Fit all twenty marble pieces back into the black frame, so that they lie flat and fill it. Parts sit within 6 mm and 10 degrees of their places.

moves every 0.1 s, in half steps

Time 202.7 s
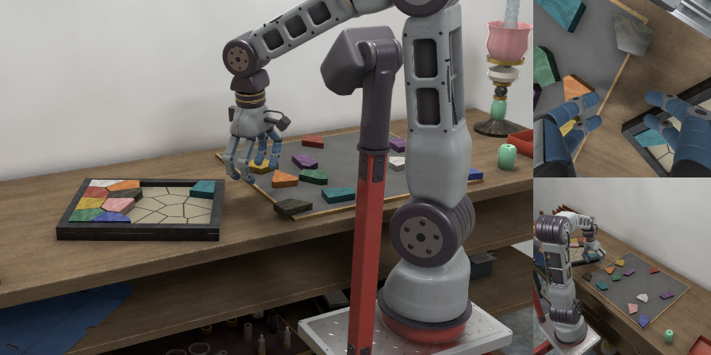C522 R497637595505600508446509416060t519462640i518538639m482539639r482462639e566535546

R568498497496464500500
R568500497496462500500
R567500499497462501500
R567498499497462501500
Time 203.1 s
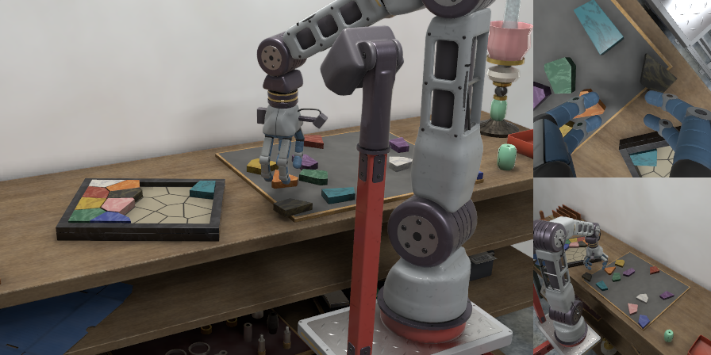C522 R510637595502600507468507405060t519462640i518538639m482539639r482462639e577535539

R568498497496462500500
R568500497496464498500
R567504499496464498500
R567508499496462498500
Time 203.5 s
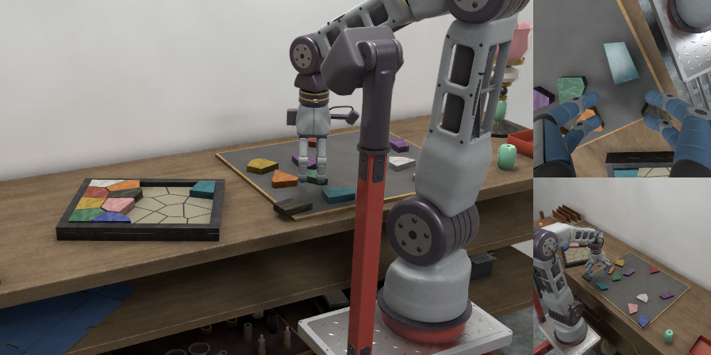C522 R526637594500600504499504400060t519462640i518538639m482539639r482462639e585535531

R565514500496462498500
R554520500498468499500
R539522499498474499500
R522520498499480497500
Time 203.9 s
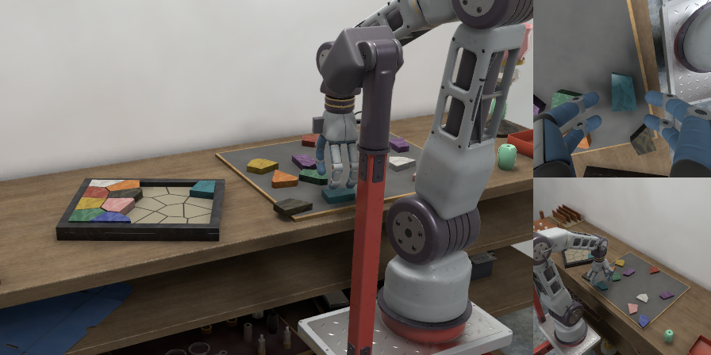C522 R537641594500600502521502402060t519462640i518538639m482539639r482462639e586536525

R509518499501488498500
hold
hold
R499500502
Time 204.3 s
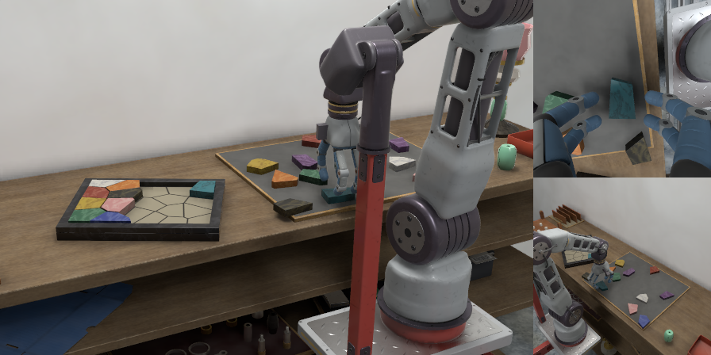C522 R539644594501600502528502404060t519462640i518538639m482539639r482462639e586536525

hold
hold
hold
R502514501498500499500t500503494i500496495m500496495r500503495
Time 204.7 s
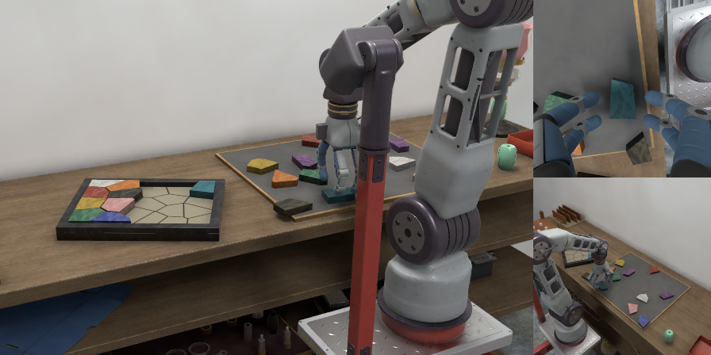C522 R539644594501600502528502404060t519462639i518538639m482538639r482462639e585536526

R503530499t500505492i500495493m500495493r500505493
R503534499t500504494i500495493m500495493r500504493
R503526499i500496496m500495496r500504496
R500516500i500495498m500495498r500505498
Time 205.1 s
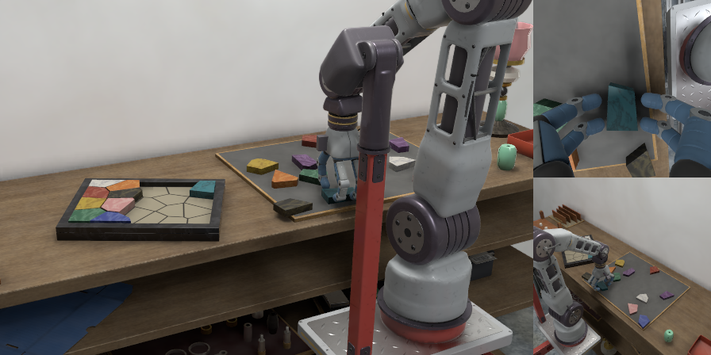C522 R539650594501600501528501404049t519467632i518532631m482532631r482468631e583535529

R500508500t500501498m500495499r500505499
Rt500502499i500495500m500495500r500505500
Rt500504499i500495500m500498500r500501500
Rt500504500i500495500m500501500
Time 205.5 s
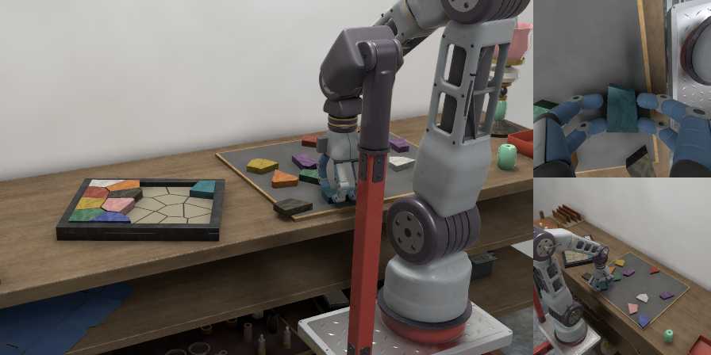C522 R539651594501600501528501404039t519470631i518526631m482528631r482471631e583535530

Ri500495500
Rt500505500i500495500
Rt500505500i500500499
Ri500501500
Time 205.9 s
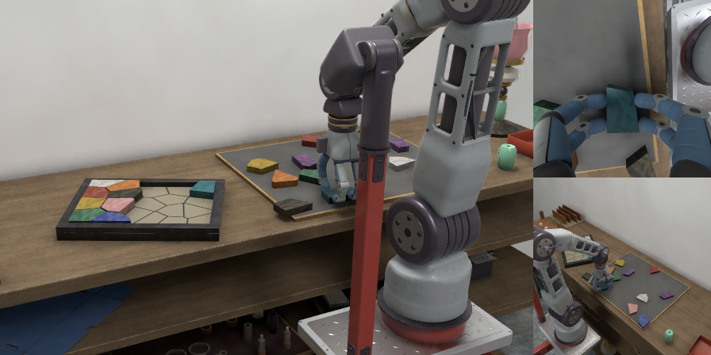C522 R539651594501600501528501404033t519475631i518524631m482529631r482471631e583535530

Rt500500499i500495498m500496499r500505498
Rt500504497i500486494m500489496r500511495
Rt500508496i500481491m500483493r500517493
Rt500510496m500484493r500517493
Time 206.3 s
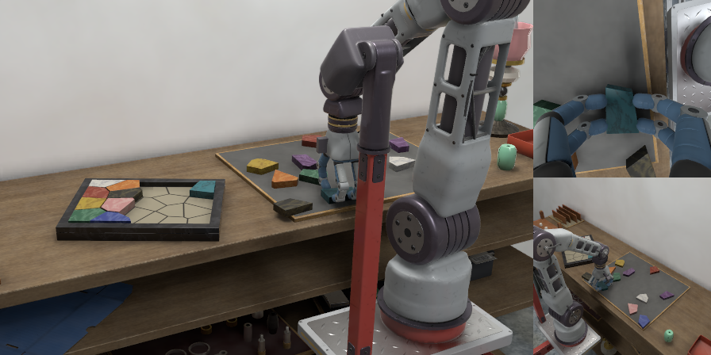C522 R539651594501600501528501404030t519475630i518521630m482527630r482473630e583535530

Rm500485494
R499498502
R499494502
R500490500
R499478497499502502500
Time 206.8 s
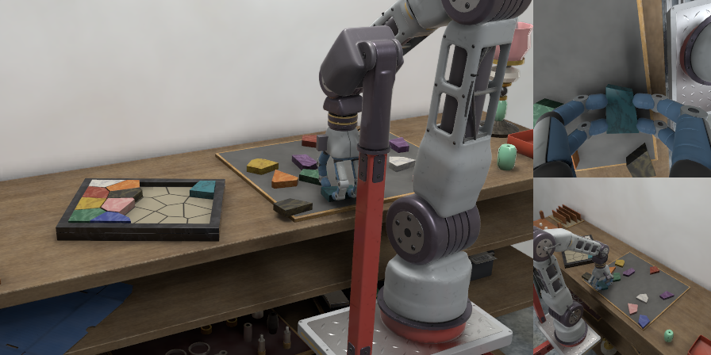C522 R539649594501600501528501404030t519475630i518521630m482527630r482473630e583535529

R496466498499506502500
R484462496500516500500
R471466492500526500500
R458474487498534499500
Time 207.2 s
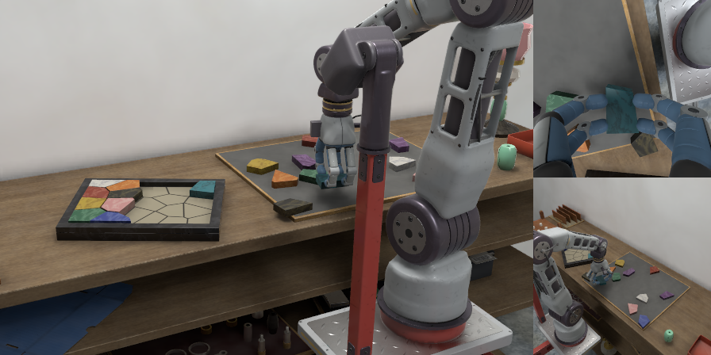C522 R535642592500600501514501401030t519475630i518521630m482527630r482473630e586536527

R450480484498538499500
R445488482500538500500
R443492481500538500500
R442496483500540500500
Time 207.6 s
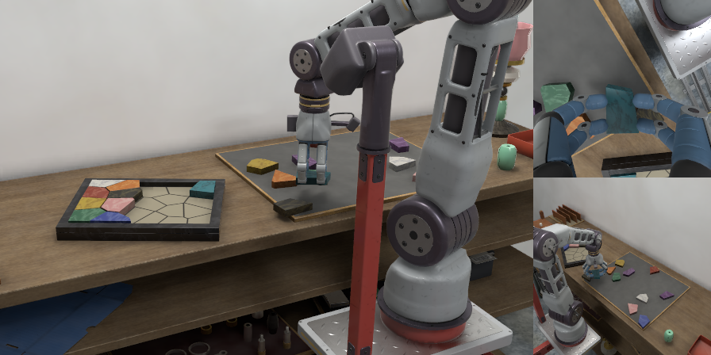C522 R525639589501600501489501401030t519475630i518521630m482527630r482473630e585535531

R442500483499540502500
R442502483499540502500
R444502484499540502500
R444500484500538500500
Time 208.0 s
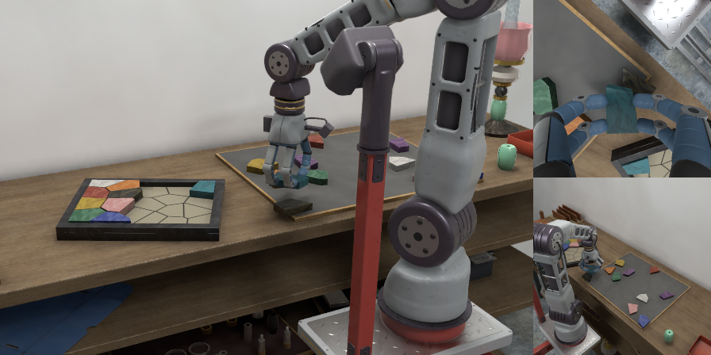C522 R511640585500600501457501410030t519475630i518521630m482527630r482473630e580535537

R443500481500538500500
R443500481499540502500
R445500482499540502500
R444500484500540500500
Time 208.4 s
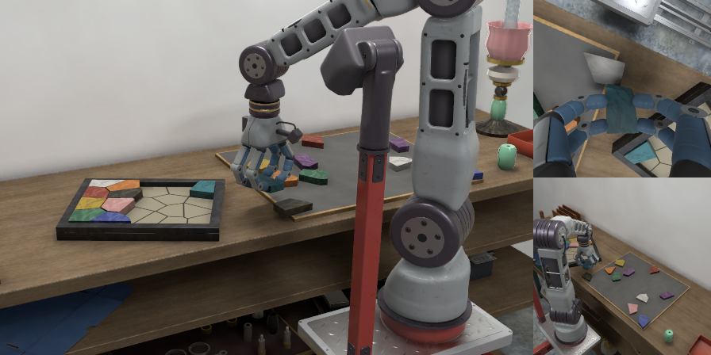C522 R499640581500600501432501426030t519475630i518521630m482527630r482473630e573534542

R442500483500538500500
R443500481499538502500
R443500481499540502500
R442500483500540500500
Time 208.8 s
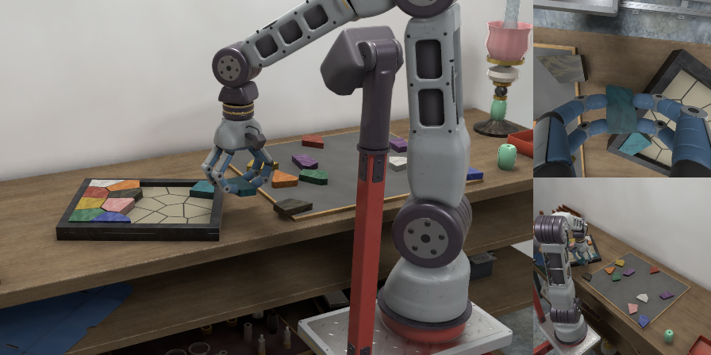C522 R486639578500600501414500449030t519475630i518521630m482527630r482473630e564535545

R444500484500538500500
R445500482499538502500
R443500481499540502500
R442502483500540500500
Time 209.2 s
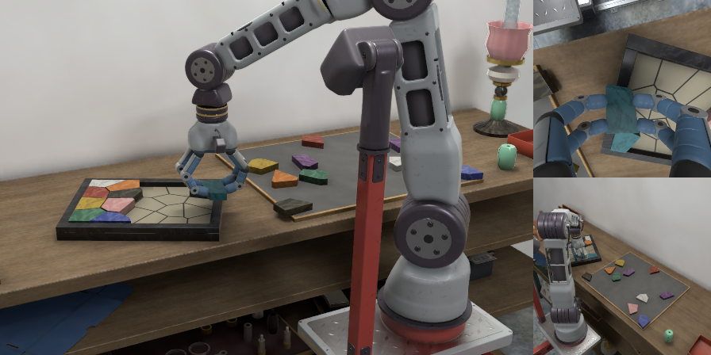C522 R474639574500600500403500476030t519475630i518521630m482527630r482473630e555537547

R444502484500538500500
R444500484500538500500
R443500481500540500500
R443502481502540501500
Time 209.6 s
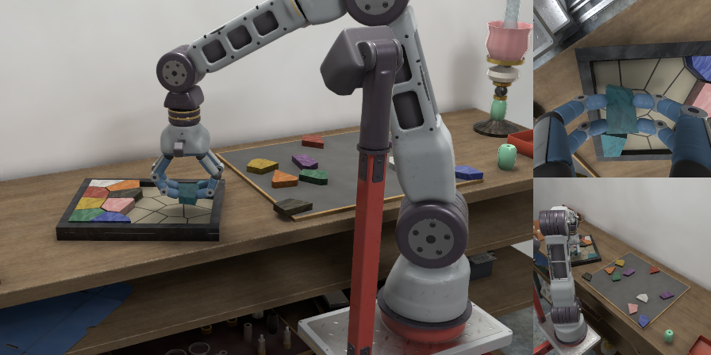C522 R461640570500600501400500506030t519475630i518521630m482527630r482473630e545539549

R444502484501538503500
R444504484499538502500
R445508482500538500500
R452510485500534500500
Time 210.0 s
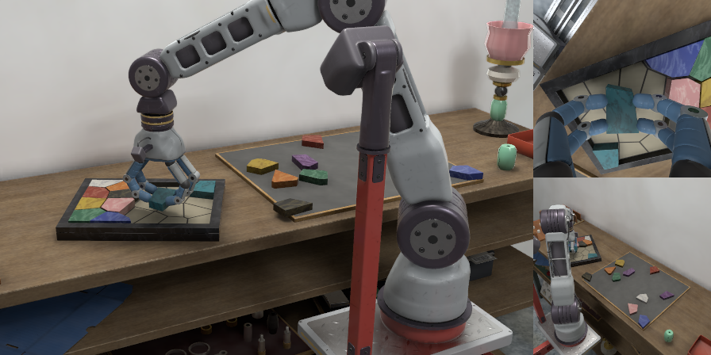C522 R449641566500600501406500533030t519475630i518521630m482527630r482473630e535543549

R463512489500528500500
R477512493500520500500
R489512495500512500500
R496506498501506503500
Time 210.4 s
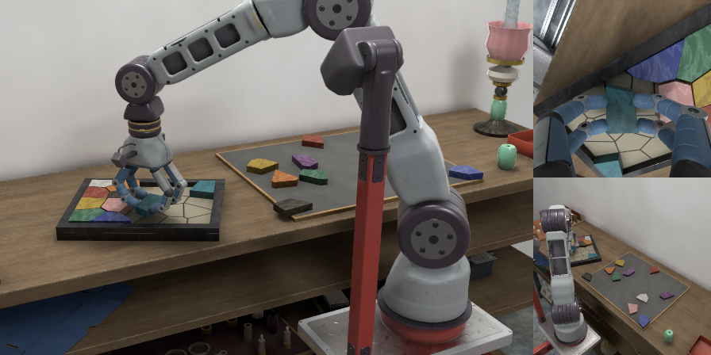C522 R445643565500600501411500546030t519475630i518521630m482527630r482473630e529545549

Rt500510495r500516494
hold
hold
R502514501498498499500t500505498i500491497m500492498r500509498
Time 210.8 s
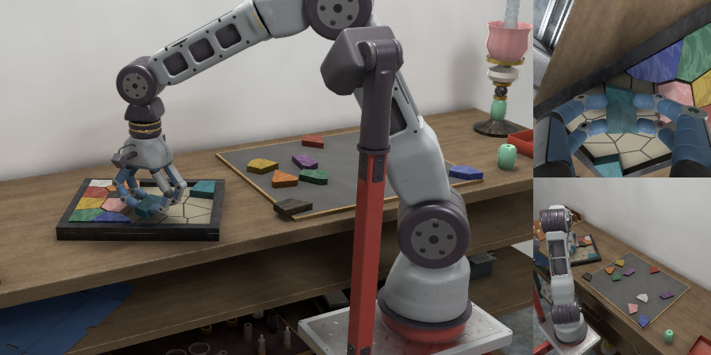C522 R445644565499600501411499546030t519475630i518521630m482527630r482473630e530545549

R502526501t499500500i500499500m500499500r500501500
R501524503498498499500t500499500i500501500m500501500r500499500
R500512500t500499500
R500506500i500501499m500500499r500500499
